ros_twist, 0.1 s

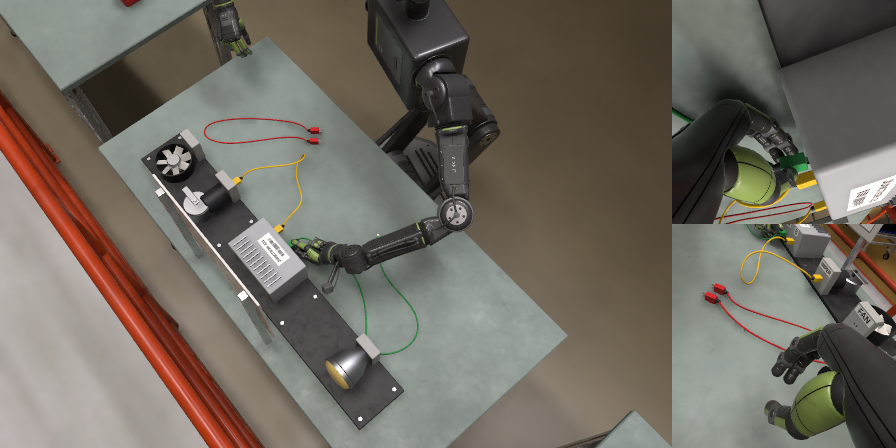R 423 -333 162, -28 14 -95, 45 89 0, 25, tips 15 27 124, 24 66 125, 6 67 125, -10 40 66, -21 39 60. L 540 312 56, 58 -82 -2, 6 2 100, 8, tips 13 -39 123, 23 -60 126, 6 -63 125, -10 -43 56, -22 -42 51. Base. Camera 668 1031 1787, -14 -38 -91, -91 41 -3

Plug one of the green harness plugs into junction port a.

right_twist: {linear: {x: 0.000, y: 0.000, z: 0.000}, angular: {x: 0.00, y: 0.00, z: 0.00}}
right_gripper: {position: 0.025}
right_thumb: {thumb_x: 0.000, thumb_y: 0.000, thumb_z: 0.000}
right_index: {index_x: 0.000, index_y: 0.000, index_z: 0.000}
right_middle: {middle_x: 0.000, middle_y: 0.000, middle_z: 0.000}
right_ring: {ring_x: 0.000, ring_y: 0.000, ring_z: 0.000}
right_little: {little_x: 0.000, little_y: 0.000, little_z: 0.000}
left_twist: {linear: {x: 0.014, y: 0.007, z: 0.001}, angular: {x: 0.00, y: 0.00, z: 0.00}}
left_gripper: {position: 0.000}
left_thumb: {thumb_x: 0.000, thumb_y: 0.000, thumb_z: 0.000}
left_index: {index_x: 0.000, index_y: 0.000, index_z: 0.000}
left_middle: {middle_x: 0.000, middle_y: 0.000, middle_z: 0.000}
left_ring: {ring_x: 0.002, ring_y: -0.010, ring_z: 0.001}
left_little: {little_x: 0.000, little_y: 0.000, little_z: 0.000}
cmd_vel: {linear: {x: 0.000, y: 0.000}, angular: {z: 0.00}}
